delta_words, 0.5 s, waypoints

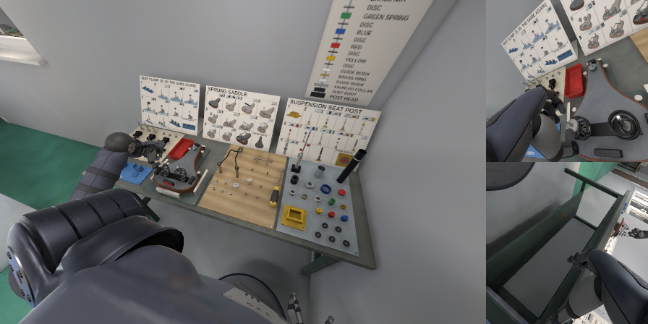R 233 745 -11, 52 30 80, -86 22 47, 96, tips 15 -12 123, 21 106 124, 4 106 125, -13 107 122, -28 104 102. L -356 520 460, 0 100 0, 10 0 -100, 17, tips 17 -25 107, 17 -70 108, 6 -44 73, -10 -40 62, -21 -39 57. Head 32 49. Camera 1447, 0 75 66, 100 0 0

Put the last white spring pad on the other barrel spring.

R right 0t500500500r500500500 L right 95 up 15 near 1 tipnear 3 cw 10 tipright 2 open 1t500500500i500499500m500501501r500500504l500500503
